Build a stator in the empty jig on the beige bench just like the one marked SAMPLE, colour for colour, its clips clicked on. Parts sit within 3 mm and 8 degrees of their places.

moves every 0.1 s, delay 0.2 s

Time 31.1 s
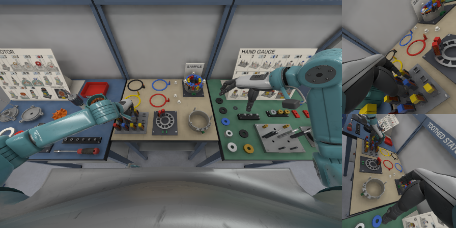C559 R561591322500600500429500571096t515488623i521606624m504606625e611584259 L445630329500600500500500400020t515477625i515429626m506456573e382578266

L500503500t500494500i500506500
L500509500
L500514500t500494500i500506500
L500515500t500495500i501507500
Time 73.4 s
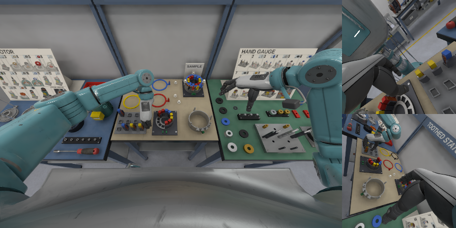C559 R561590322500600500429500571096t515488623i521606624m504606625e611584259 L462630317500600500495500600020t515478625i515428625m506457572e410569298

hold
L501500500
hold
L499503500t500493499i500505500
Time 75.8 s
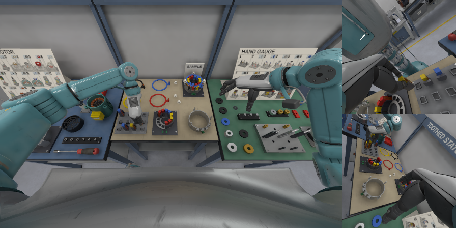C559 R561590322500600500429500571096t515488623i521606624m504606625e611584259 L459621320500600500464500593001t515466624i516442625m506456568e404567296

L526498520500466500500m500500497
L525504520500465500500
L524511519501465500500
L519521514501470499500m500499498
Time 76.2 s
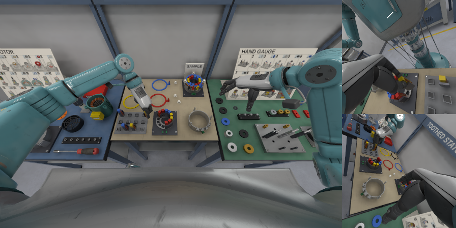C559 R561590322500600500429500571096t515488623i521606624m504606625e611584259 L470618328500600499423500564002t515466624i516442625m506456565e405567297

L511531508501477499500
L504529503501486500500
L500516501501494500500
hold
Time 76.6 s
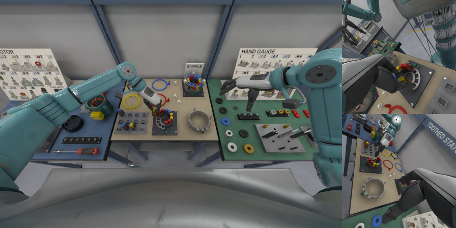C559 R561590322500600500429500571096t515488623i521606624m504606625e611584259 L476628333500600499404500529002t515466624i516442625m506455563e405573293

hold
L500500499
L501500499500500500500
L505502499499499499500
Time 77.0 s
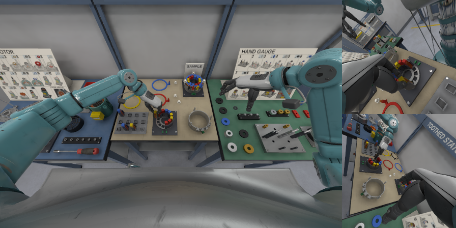C559 R561590322500600500429500571096t515488623i521606624m504606625e611584259 L476630333500600500403500526002t515466624i516442625m506455563e405574293

L509504498498498498500
L507505498
L503505499
L501506500e501499501
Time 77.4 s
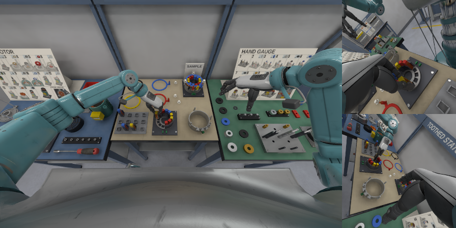C559 R561590322500600500429500571096t515488623i521606624m504606625e611584259 L479631332502600498403502524002t515466624i516442625m506455563e406575293

L500507500
L500506500
L500506500
L500504500
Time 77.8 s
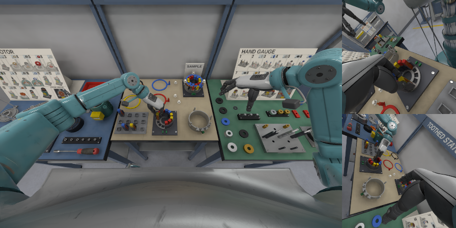C559 R561590322500600500429500571096t515488623i521606624m504606625e611584259 L479634332502600498403502524002t515466624i516442625m506455563e407575293

hold
hold
L500501500t501494498i501506498
L500502500t501500500i500501500
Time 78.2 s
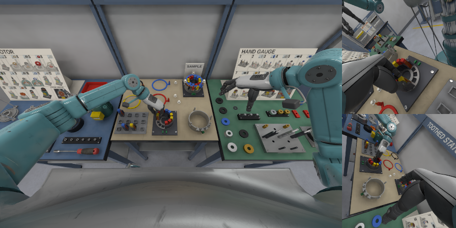C559 R561590322500600500429500571096t515488623i521606624m504606625e611584259 L479635333502600498403502524002t515466624i516442625m506455563e407576293

Lt500501500i500499500
L500501500t500501500i500498500
L500497500t500502500i500497500
L499491499500501500500t500503500i500497500
L492481497500508500500t500508500i499491500m500501504
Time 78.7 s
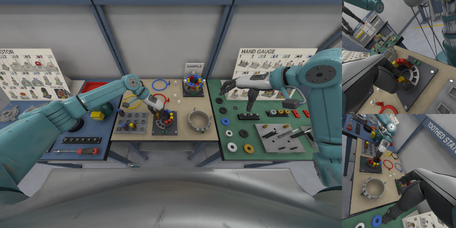C559 R561590322500600500429500571096t515488623i521606624m504606625e611584259 L479635332502600498403502524005t515468624i516440626m506455563e407576293

L484475493500518500500t500508500i499490500
L475483489500528500500m500501508
L468496485500536500500m500500505
L465503483500540501500
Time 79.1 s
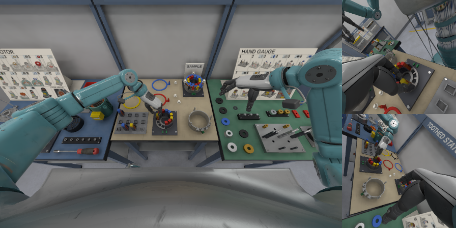C559 R561590322500600500429500571096t515488623i521606624m504606625e611584259 L475628330502600499409502541016t515475624i515431626m506456566e405572294

L465503483501540501500m500500502
L465503483501540501500m500500502e497491503
L464504483500541501500m500500502e496491502
L464505484500541501500m500500502e494493500
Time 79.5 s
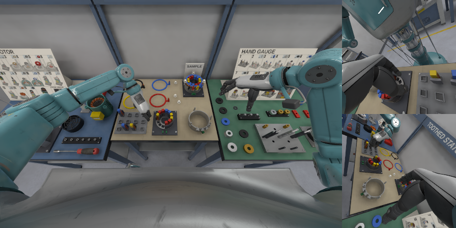C559 R561590322500600500429500571096t515488623i521606624m504606625e611584259 L460628323501600500445501584019t515477624i515429626m506456571e403569295

L467506484500538500500m500500502
L479504490500524500500m500500502
L491502496500509501500
hold
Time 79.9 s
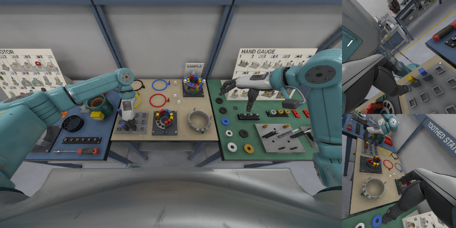C559 R561590322500600500429500571096t515488623i521606624m504606625e611584259 L446630317501600500497500600019t515477624i515429626m507457573e400567294

hold
hold
L500506500t500495500i500506500
L500512501
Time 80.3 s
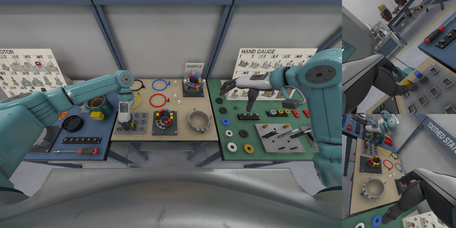C559 R561590322500600500429500571096t515488623i521606624m504606625e611584259 L445630317500600500500500600019t515477624i515429626m507457574e400567294

L500515501t500495500i500506500
L500514501t500496500i500507500
L500509500t500496500i501506500
L500503500500500500500t500496500i501507500
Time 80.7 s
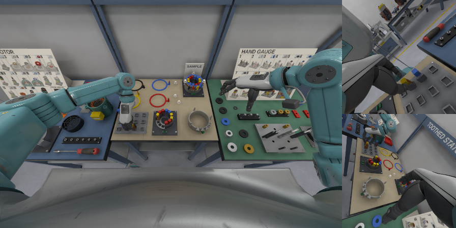C559 R561590322500600500429500571096t515488623i521606624m504606625e611584259 L445635317500600500500500600011t515472624i515434626m507457574e402569294

Lt500496500i501507500
Lt500496500i501506500
Lt499500500i500503499
Lt500495499i501506498m500500499
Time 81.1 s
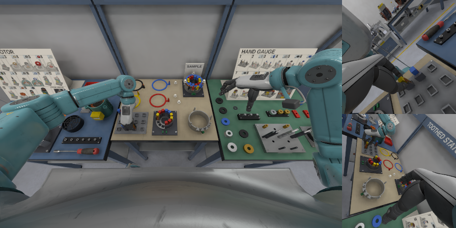C559 R561590322500600500429500571096t515488623i521606624m504606625e611584259 L445637317500600500500500600004t515468625i516442626m507456574e403570294

L500500500t500490497i501510496m500500497
L500499500t501487496i502512496
L500494500m500500497
L501487500500498500500t501487496i502513496m500500497
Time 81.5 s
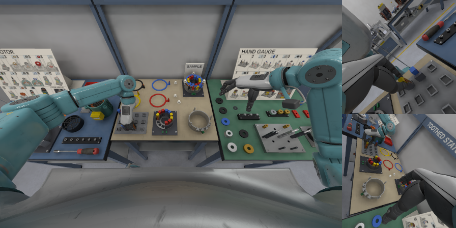C559 R561590322500600500429500571096t515488623i521606624m504606625e611584259 L445636317500600500500500600003t515468625i516443626m507456572e403570294

L503476501500488500500m500500497
L505468502500476500500t502488496m500500497
L511470504500467500500
L518478505499463500500m500500497e487495494
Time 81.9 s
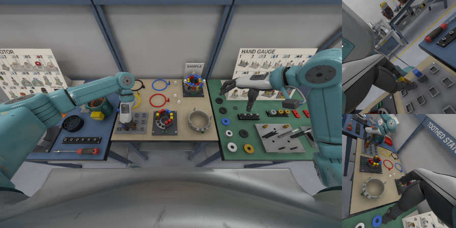C559 R561590322500600500429500571096t515488623i521606624m504606625e611584259 L446629317500600500488500599002t515467624i516443626m507456569e399567293

L524487507499461499500e490498494
L527493509500460499500e492501493
L528497509500460500500m500500497
L528499508500461500500
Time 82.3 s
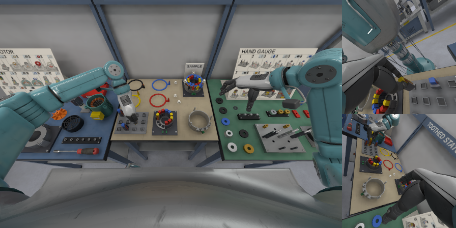C559 R561590322500600500429500571096t515488623i521606624m504606625e611584259 L454621320500600500439500579002t515467624i516444626m507456566e394566290

L529500509500461499500
L528502509501460499500m500499499
L528504509501460500500
L527508508501462500500
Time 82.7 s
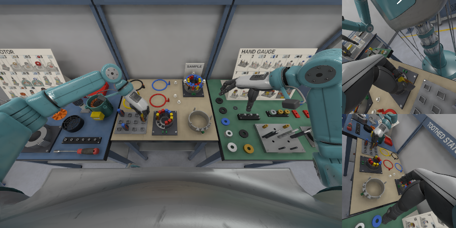C559 R561591322500600500429500571096t515488623i521606624m504606625e611584259 L466621324500600499405500532002t515467624i516444626m507456563e392569287

L520519505501468499500
L512528503501476499500
L505521501501487499500
L502509500
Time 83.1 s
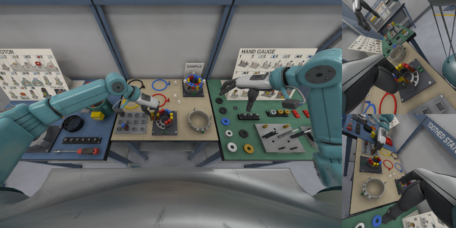C559 R561591322500600500429500571096t515488623i521606624m504606625e611584259 L475626326500600499402500482003t515467624i516444626m507455563e393574284

hold
hold
hold
L504502501500499497500
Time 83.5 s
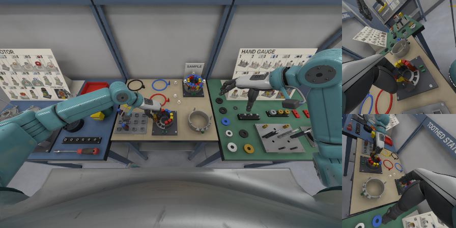C559 R561590322500600500429500571096t515488623i521606624m504606625e611584259 L476630327501600500403501475003t515467624i516444626m507455563e393575283

L508503503501499495500
L507504502501499496500
L504505501
L501506500e501500502
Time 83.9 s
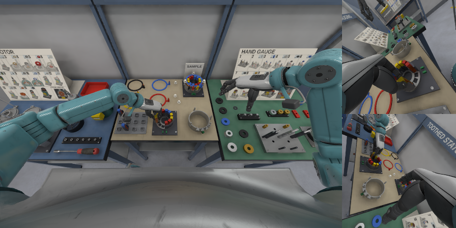C559 R561590322500600500429500571096t515488623i521606624m504606625e611584259 L479631328505600501404505474003t515467624i516444626m507455563e394577283

L500507500
L500507500
L500507500
L500504500
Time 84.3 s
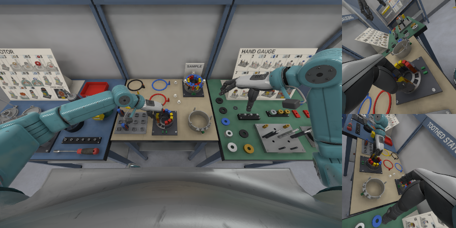C559 R561590322500600500429500571096t515488623i521606624m504606625e611584259 L479634327506600501404506474003t515467624i516444626m507455563e394577283

hold
hold
hold
hold
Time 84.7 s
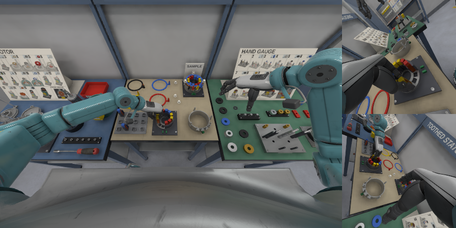C559 R561590322500600500429500571096t515488623i521606624m504606625e611584259 L479635327506600501404506474003t515467624i516444626m507455563e395577283

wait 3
Lt501494499i501507498
L499501500t501500500i500501500
Lt500501500i500499500
L500500500t500501500i500498500
L500496500t500502500
L499491500500502500500t500503500i500498500
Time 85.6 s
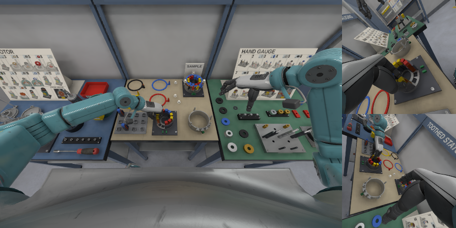C559 R561590322500600500429500571096t515488623i521606624m504606625e611584259 L479635328506600501404506474005t515469624i516442626m507455563e394577283

L493481499500508500500t500508500i499489499m500502503
L486475497500516501500t500510500i499488499m500502505
L477483495500527501500t500507500m500501507
L471495493500535501500t500502500
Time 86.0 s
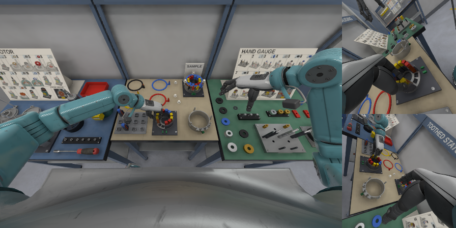C559 R561590322500600500429500571096t515488623i521606624m504606625e611584259 L477630327505600501402506481012t515474625i515436626m507456564e392573284

L468501493499538501500m499499506
L468502493500538501500
L468502492500539501500m500500502
L468502492500539502500m500500502
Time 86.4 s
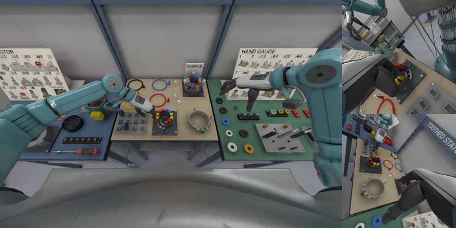C559 R561590322500600500429500571096t515488623i521606624m504606625e611584259 L465627324504600499405504530020t515478625i515429625m506457572e392570286

L468503492500539502500i500501500
L467503492501539501500
L467503492501539501500e504491508
L467503492501539502500
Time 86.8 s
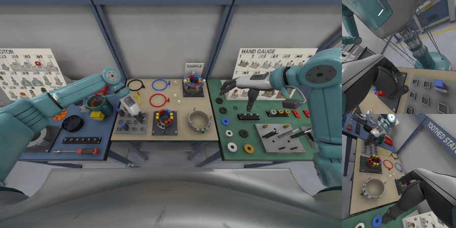C559 R561590322500600500429500571096t515488623i521606624m504606625e611584259 L451628321502600499436502577020t515478625i515428625m506457574e394568289

L468504492501539502500
L470506492501536501500
L481504495500523501500
L493502498
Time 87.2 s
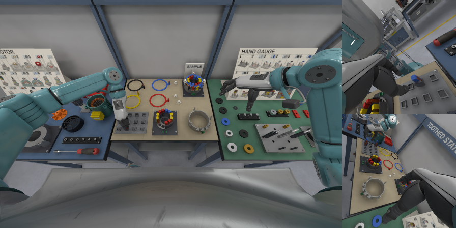C559 R561590322500600500429500571096t515488623i521606624m504606625e611584259 L438629318501600500486500599020t515478625i515429625m506457574e394565291

L499500500500502501500
hold
hold
L500507500t500495500i500505500
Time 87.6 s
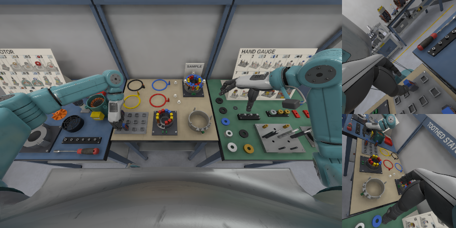C559 R561590322500600500429500571096t515488623i521606624m504606625e611584259 L434630317500600500501500600020t515478625i515429625m506457574e394565291

L500513501
L500515501t500495500i500506500
L499513500t500495500i500506500
L499508499t499495500i500506500
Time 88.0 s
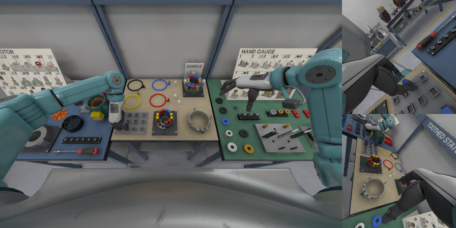C559 R561590322500600500429500571096t515488623i521606624m504606625e611584259 L434633317500600500501500600014t515474625i515433626m506457574e395567291

L500503500t500496500i501506500
Lt500496500i501506500
Lt500495500i501506500
L500500500t500495500i500506500
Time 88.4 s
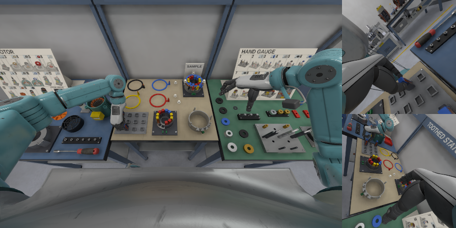C559 R561590322500600500429500571096t515488623i521606624m504606625e611584259 L434636317500600500500500600006t515469625i516439626m506457574e396568291

Lt500497499i500504499
Lt500493497i501508496m500500497
L500500500t501488496i502512495
L500495500m500500497
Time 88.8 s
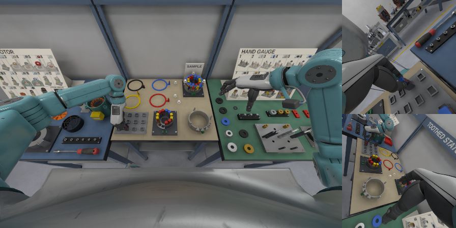C559 R561590322500600500429500571096t515488623i521606624m504606625e611584259 L434636317500600500501500600003t515468625i516442626m506457574e396568291

L500487500500498500500t501487496m500500497
L502476501500488500500m500500497
L505468500500477500500m500500497
L511471500500468500500e484489493
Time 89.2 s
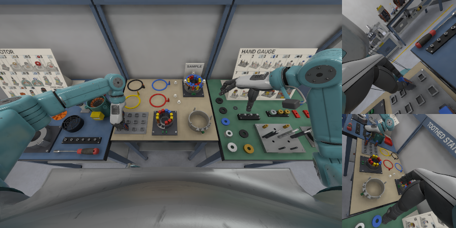C559 R561590322500600500429500571096t515488623i521606624m504606625e611584259 L434633317500600500497500600002t515467624i516443625m506456570e394566290

L518479500499463500500i502512496m500500497
L524486501499461500500
L527491501500460500500
L528496501500460499500m500500497
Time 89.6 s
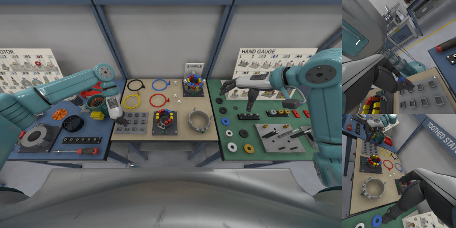C559 R561590322500600500429500571096t515488623i521606624m504606625e611584259 L440622317499600500452500588002t515466624i516443626m506456567e388563287

L528499501500460499500
L528500500500461499500e489501486
L529500500501461499500m500499498e490500488
L528500500501460500500
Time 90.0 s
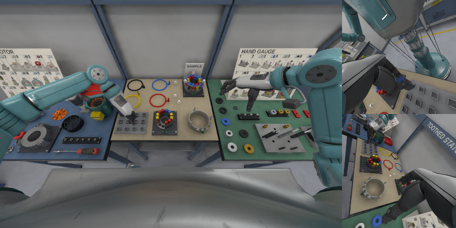C559 R561590322500600500429500571096t515488623i521606624m504606625e611584259 L452620318499600500411500546002t515466624i516443626m506456564e384564281

L529501501500460500500
L529501501500461499500
L529502500501461499500
L528505499501461500500
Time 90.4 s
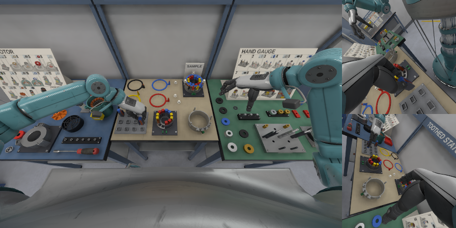C559 R561590322500600500429500571096t515488623i521606624m504606625e611584259 L464620318499600499401499490002t515466624i516443626m506455563e382566278

L527510501501462500500
L525519508501470499500
L521526512502480499500
L512519508501490500500
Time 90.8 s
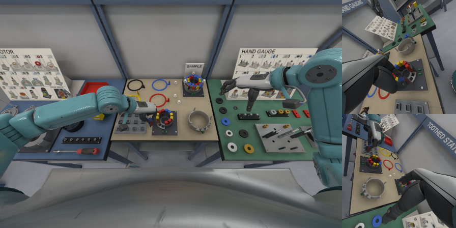C559 R561590322500600500429500571096t515488623i521606624m504606625e611584259 L475623318500600499420499440002t515466624i516443626m506455563e389576278

hold
L500501500
hold
L501501500501500500500
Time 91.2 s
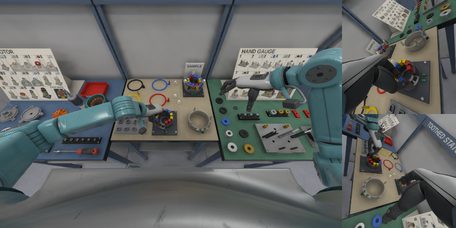C559 R561590322500600500429500571096t515488623i521606624m504606625e611584259 L479629321500600499429500430002t515466624i516443626m506455563e393581278

hold
L500500500
L502500502501499500500
L506503505502496499500t502488497
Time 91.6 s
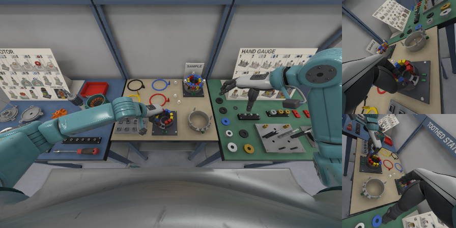C559 R561590322500600500429500571096t515488623i521606624m504606625e611584259 L479630321500600500429501430002t515466624i516443626m506455563e394581278

L507505506502496499500
L504505504
L501505502
L500506500
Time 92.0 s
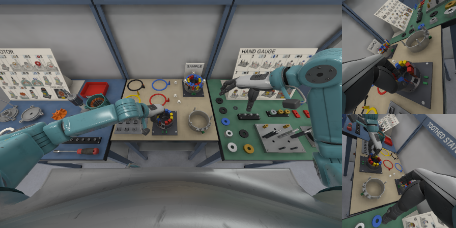C559 R561590322500600500429500571096t515488623i521606624m504606625e611584259 L481631323501600503432503427002t515466624i516443626m506455563e396583278

L500507500
L500508500
L500509499
hold
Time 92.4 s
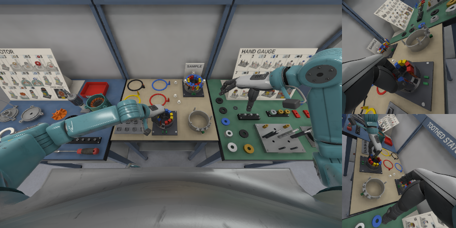C559 R561590322500600500429500571096t515488623i521606624m504606625e611584259 L482633324502600503432503427002t515466624i516443626m506455563e396584278

hold
hold
L499499499
L498491499
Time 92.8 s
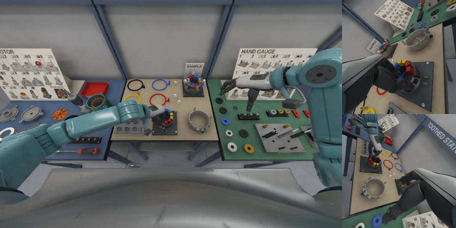C559 R561590322500600500429500571096t515488623i521606624m504606625e611584259 L482633324502600503432504427002t515466625i516443625m506455563e397584278

L496490497501500499500
L494494493
L495498494
L498499498
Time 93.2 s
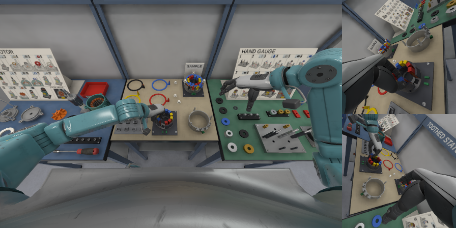C559 R561590322500600500429500571096t515488623i521606624m504606625e611584259 L481631322502600503432504427003t515467625i516443626m506455563e394583276

hold
hold
hold
L503501504
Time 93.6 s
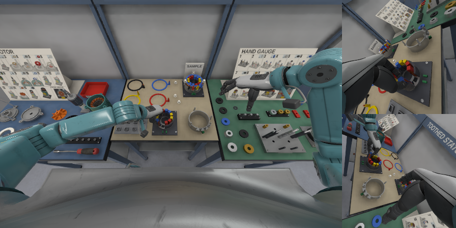C559 R561590322500600500429500571096t515488623i521606624m504606625e611584259 L480630321502600504432504427003t515467625i516443626m506455563e394583276

L506503507500500501500
L506504506
L503505503
L500506501
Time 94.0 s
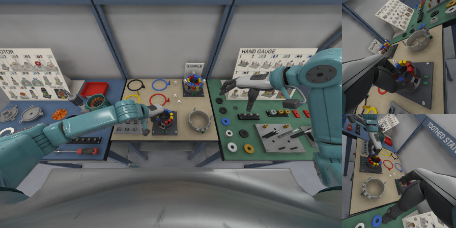C559 R561590322500600500429500571096t515488623i521606624m504606625e611584259 L481632323501600503432503427003t515467625i516443626m506455563e396584277

L500507500
L500507500
L500509499
L499510499
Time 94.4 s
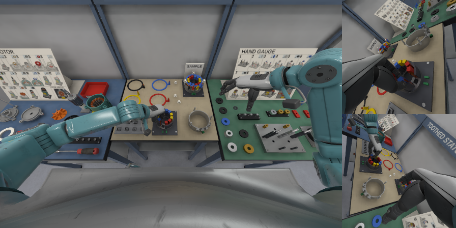C559 R561590322500600500429500571096t515488623i521606624m504606625e611584259 L482633324502600504432504427003t515467625i516443625m506455563e397584277

hold
hold
L499500499
L499493499
